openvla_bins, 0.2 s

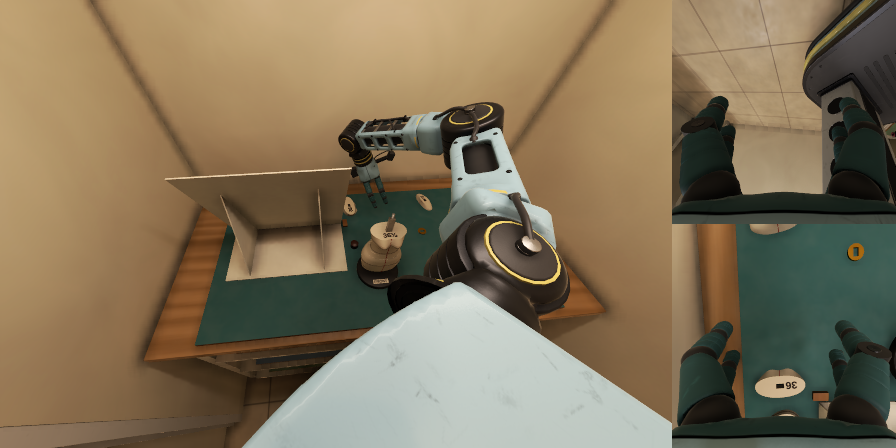R 139 -119 778, 41 55 73, 9 77 -63, 107, tips 19 -61 131, 19 61 131, -19 62 131, -19 -61 131. L -110 908 511, 39 73 56, 8 -64 77, 112, tips 19 66 131, 19 -66 131, -19 -66 131, -19 66 131. Base. Head -46 50. Camera 1478, 0 -64 -77

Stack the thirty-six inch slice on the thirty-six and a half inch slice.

128 128 127 128 128 128 242 128 128 128 128 128 128 128 128 128 128 128 128 128 129 128 128 128 128 255 128 128 128 128 128 128 128 128 128 128 128 128 139 144 141 128 128
